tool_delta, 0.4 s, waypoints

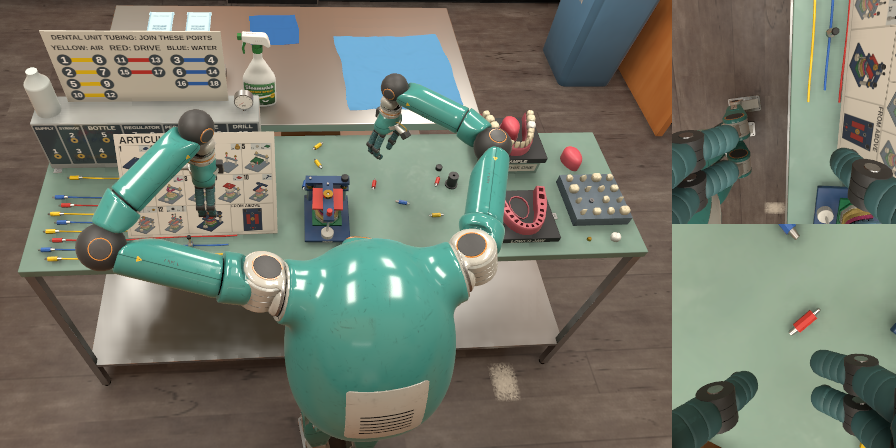R 214 1244 1193, 0 100 0, -75 0 -66, 31, tips 0 -24 145, 12 23 147, -12 23 147. L -232 1078 847, 0 100 0, -4 0 100, 53, tips 0 36 145, 12 -34 147, -12 -35 147. Base. Camera 1387, 5 81 59, 100 -6 0

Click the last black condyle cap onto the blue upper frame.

R501503498500500500501t500500500i500500500m500500500 L502497500500500500500t500500500i500500500m500500500 B513491500
